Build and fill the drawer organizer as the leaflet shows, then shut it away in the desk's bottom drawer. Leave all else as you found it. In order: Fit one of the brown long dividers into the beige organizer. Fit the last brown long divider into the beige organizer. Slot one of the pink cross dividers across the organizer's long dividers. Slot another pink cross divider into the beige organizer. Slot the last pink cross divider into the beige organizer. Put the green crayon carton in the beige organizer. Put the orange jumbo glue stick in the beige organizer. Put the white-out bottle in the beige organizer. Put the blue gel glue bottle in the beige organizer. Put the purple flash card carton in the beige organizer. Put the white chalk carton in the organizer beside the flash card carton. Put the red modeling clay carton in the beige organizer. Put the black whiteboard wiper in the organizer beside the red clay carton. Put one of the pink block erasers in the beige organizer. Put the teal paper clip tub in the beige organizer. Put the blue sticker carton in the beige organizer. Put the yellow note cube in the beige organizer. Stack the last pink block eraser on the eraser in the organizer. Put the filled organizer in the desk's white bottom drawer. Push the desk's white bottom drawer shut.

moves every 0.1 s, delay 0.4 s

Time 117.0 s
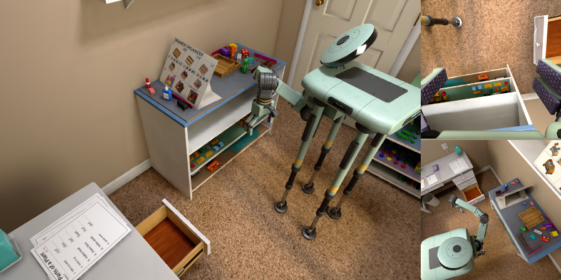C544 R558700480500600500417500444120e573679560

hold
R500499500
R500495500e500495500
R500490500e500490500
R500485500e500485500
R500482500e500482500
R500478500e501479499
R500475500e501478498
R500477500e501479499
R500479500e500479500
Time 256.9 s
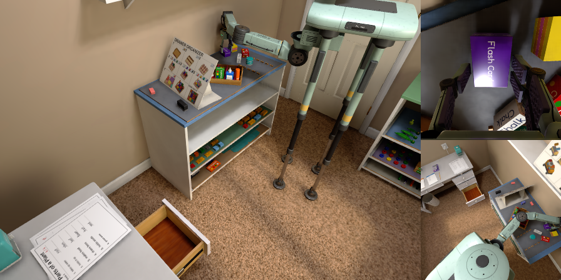C544 R533723736500600500588500548052e548659647

hold
hold
R501489489500501500500
R501477476500503500500
R501471461501505500500
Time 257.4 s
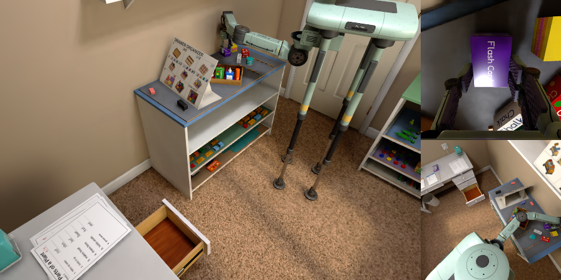C544 R533723736500600500588500548051e548659647

R502471450500506500500
R503472443499507499500
R503472443499507499500
R503472444499507499500
R503472443499507499500
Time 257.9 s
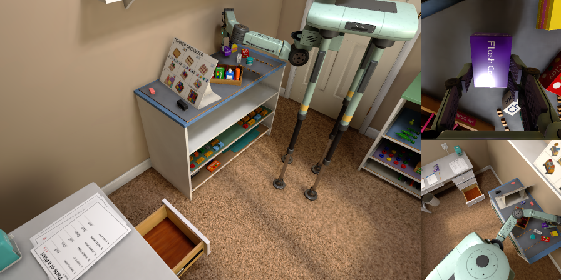C544 R533712721499600501591501542051e543652630

R503473443499508499500
R502477443499511499500
R503487443499517499500
R503500443499522499500
R502517446499521499500e511520449
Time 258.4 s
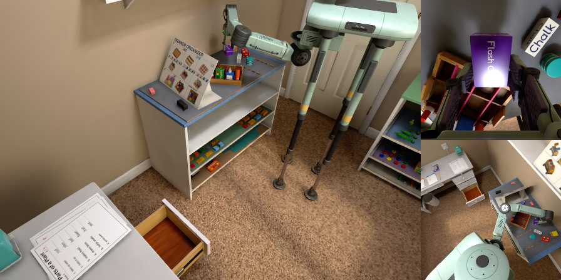C544 R535697688499600501596500527051e544643600

R502530450499517499500e512526452
R502534455499514500500e513527458
R502530462500511500500e514522466
R502522473500507500500
R501514484499504500500
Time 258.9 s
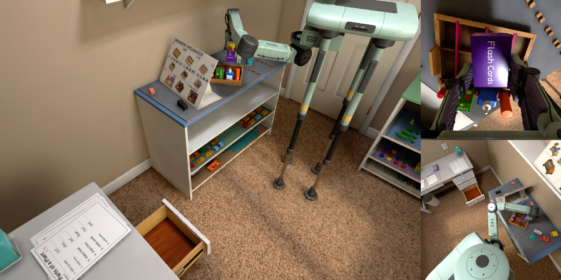C544 R536702661500600500600500496051e550650572

R500506493499502500500
hold
hold
hold
R501508500
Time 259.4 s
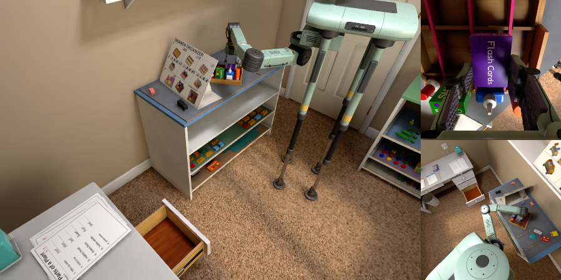C544 R536712649500600500599500484051e555657560

R502516499
R502519499
R501516499
R501512499
R500507500
R500503500
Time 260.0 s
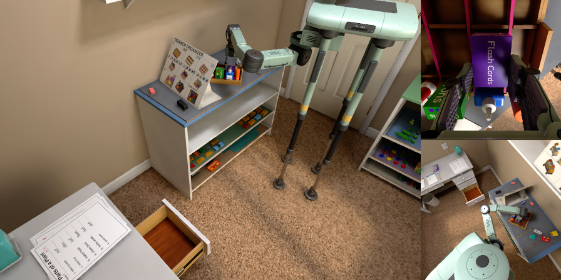C544 R537717648500600500599500484051e555659560

R500501500500500500511
hold
hold
hold
hold
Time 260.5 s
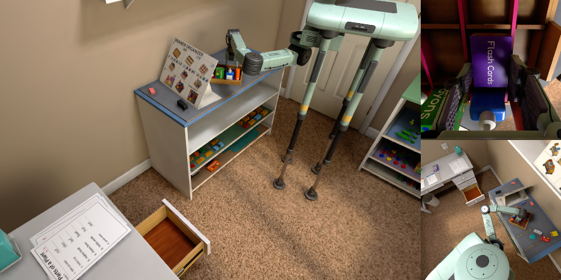C544 R537721648500600500599500484051e555661559

hold
R503482511500510500538
R506464523500520500500
R510456534500529500500
R513457543500535499500
R515466550500537499500
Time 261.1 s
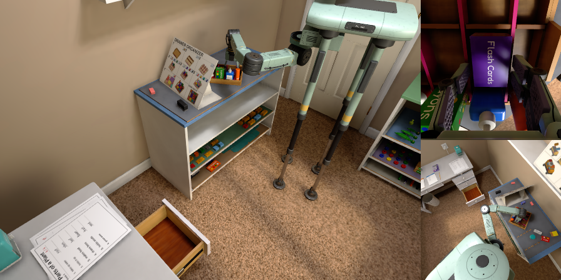C544 R537721648500600500598500483062e554660561

R517477556500538500500
R518493558500537500500
R518505561500537500500
R518518560501537500500
R517527556501536500500
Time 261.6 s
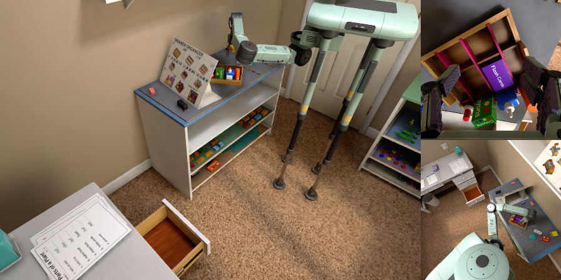C544 R544699673500600500567500426100e545652584

R515532550501533500500
R514534545501530500500
R509527531501522501500
R505517519501513501500
R502508508501506500500
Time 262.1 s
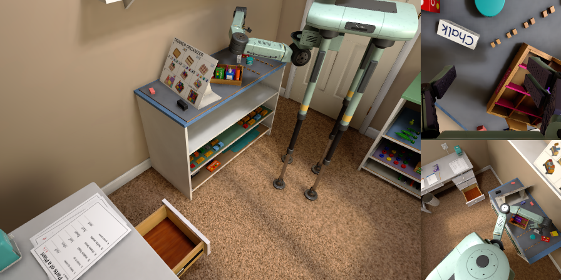C544 R553707701500600499512499401100e540658615

R501503503
hold
hold
R500510500
R500518500501499500500
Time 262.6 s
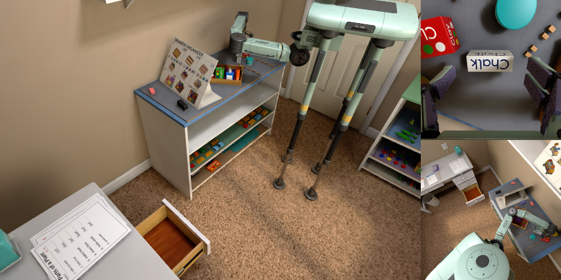C544 R557717713500600499483500401100e540662625

R500517499
R500510500
R501506500
hold
hold
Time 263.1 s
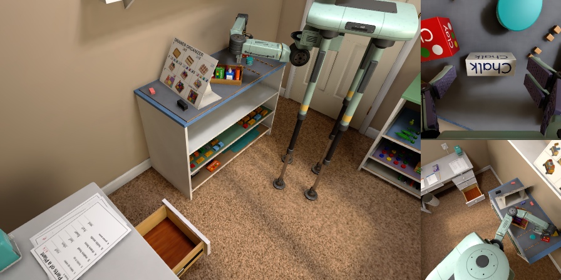C544 R556722713500600501484501401100e540665624

R500499500500500500466
hold
hold
hold
hold
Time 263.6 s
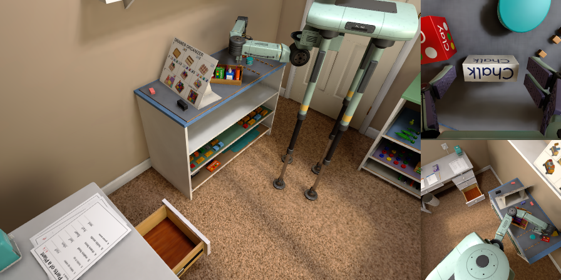C544 R557724713500600501484501401100e540666624

hold
hold
hold
hold
hold
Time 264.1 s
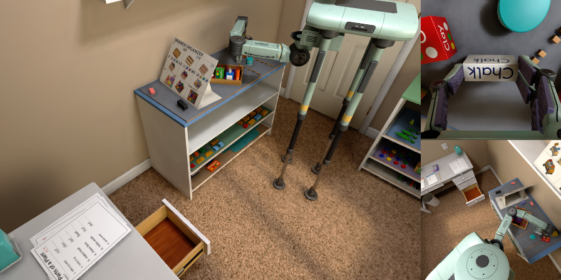C544 R557724713500600501484501401075e540666624

hold
hold
R499488490499500500500
R497475478
R496467464499500501500e498487467
R495466455498500500500
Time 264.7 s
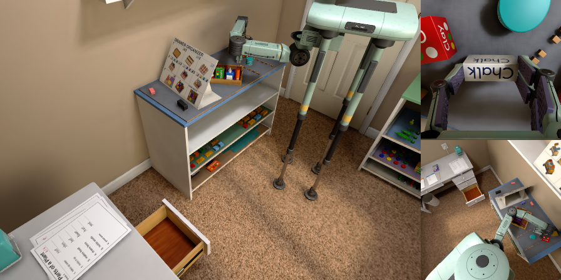C544 R557724713500600501484501401075e540666624

R495466451
R494465449497500500500e508468453
R494465448e512466453
R495467449497500500500e514474454
R495476447495500500500e517476456
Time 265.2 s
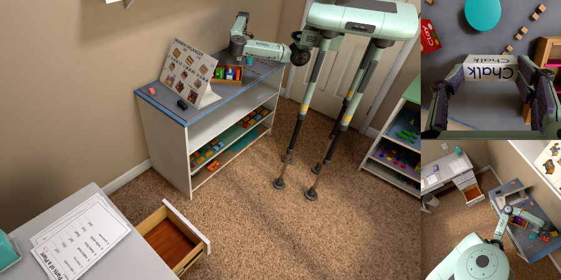C544 R555708694499600499484499401075e540659606

R494489447493500500500e520476459
R494508451493499500500e517489463
R495524456493499500500
R496526468495500500500
R498518480497500500500
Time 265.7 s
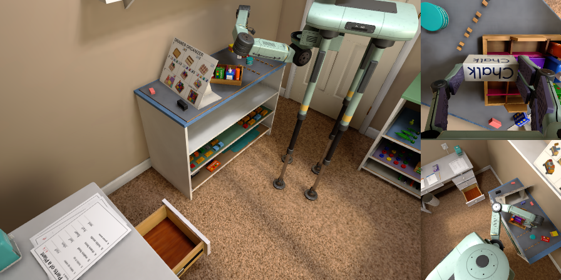C544 R551694666498600492484492402075e548644581

R499508490
R500502497
hold
hold
R500504500
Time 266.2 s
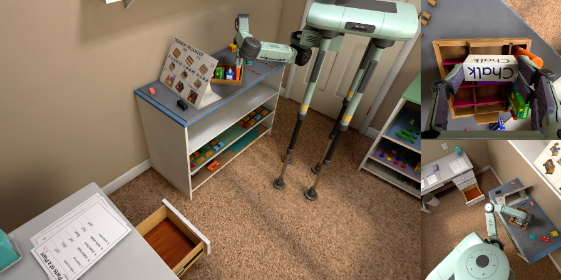C544 R550704651498599485485485402075e552647570

R500510500
R500517501
R500522501
R500523500499501501500
R500522500
R500519499500500500500
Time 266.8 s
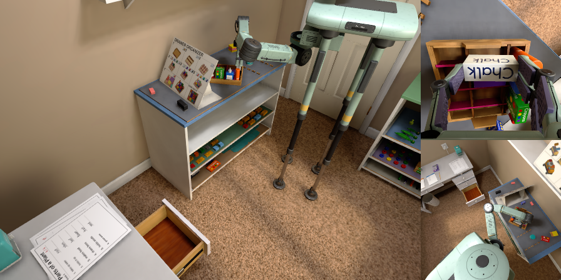C544 R550707651498599485485485402075e551649570

R499515499
R499511499
R500507499
hold
R500501499500500500511
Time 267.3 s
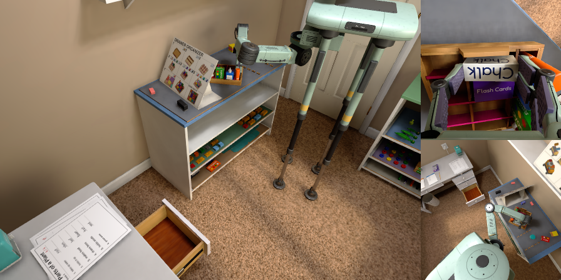C544 R550718651498599484484484403075e550654570

hold
hold
hold
hold
hold
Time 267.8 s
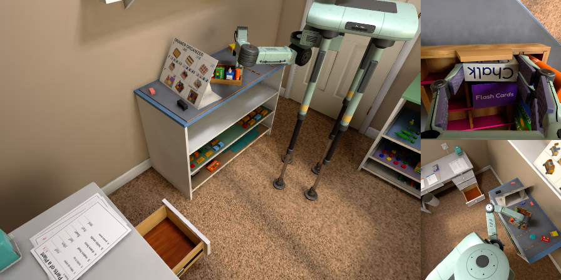C544 R550721651498599485484484402077e550655570

R500492503500504500500
R501482506501510500490
R502467511502519500500
R504455516503527499500
R505451523503532498500
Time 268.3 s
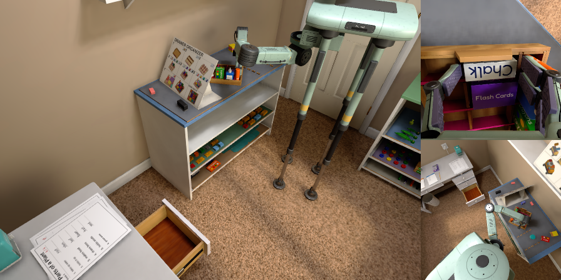C544 R549719652497599485480484403086e550654570

R507456531503534498500
R509470541502533497500e491485534
R512483550502532497500e490484543
R513496555502528497500e488493549
R514507558502524497500e487504553
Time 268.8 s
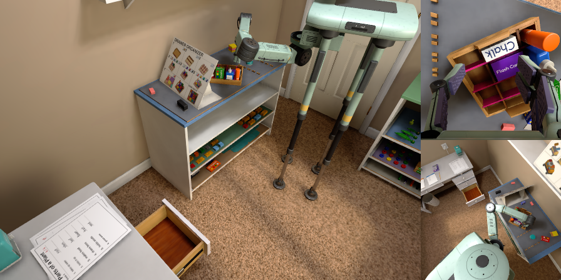C544 R552698662493599492438490422076e548648577

R513517558502519498500
R513522557502515498500
R514524557501514498500
R514526557501513499500
R513526556502513499500
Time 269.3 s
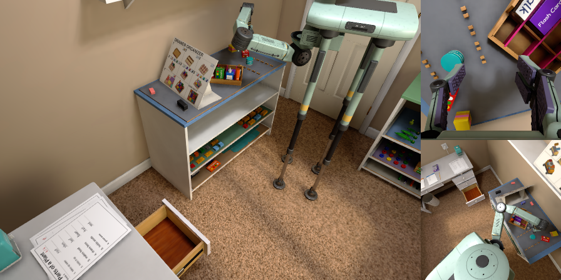C544 R559698693496600498407496463076e543646604

R513525557502513499500
R512524553501512499500
R511521545501510499500
R508515533501507500500
R504509520501504500500
